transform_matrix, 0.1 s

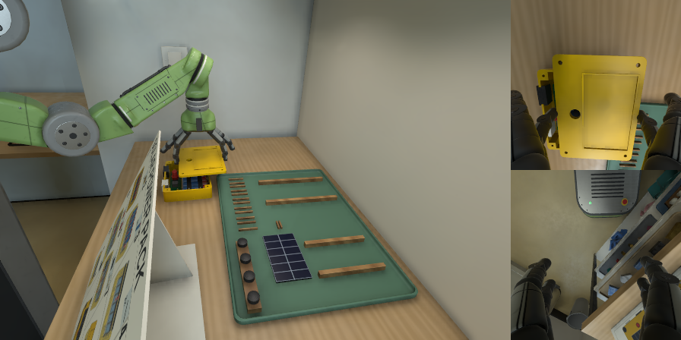R 378 -91 864, 0 0 -100, 0 100 0, 126, tips 18 -74 147, 18 74 147, -18 74 147, -18 -74 147. L 161 554 869, -7 5 -100, 61 79 0, 126, tips 18 98 131, 18 -104 128, -18 -66 146, -18 71 145. Base. Camera 736 78 1237, -53 69 -49, 78 63 5
right matrix: -1.000 0.000 -0.001 0.378 0.000 1.000 -0.001 -0.091 0.001 -0.001 -1.000 0.864; gripper: 0.126; thumb: 0.018 -0.074 0.147; index: 0.018 0.074 0.147; middle: -0.018 0.074 0.147; ring: -0.018 -0.074 0.147
left matrix: -0.787 0.613 -0.068 0.161 0.611 0.790 0.050 0.554 0.084 -0.002 -0.996 0.869; gripper: 0.126; thumb: 0.018 0.098 0.131; index: 0.018 -0.104 0.128; middle: -0.018 -0.066 0.146; ring: -0.018 0.071 0.145
base: 0.000 0.000 0.000

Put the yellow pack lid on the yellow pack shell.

left matrix: -0.790 0.609 -0.071 0.160 0.608 0.793 0.045 0.546 0.084 -0.007 -0.996 0.869; thumb: 0.018 0.099 0.131; middle: -0.018 -0.051 0.149; ring: -0.018 0.057 0.148
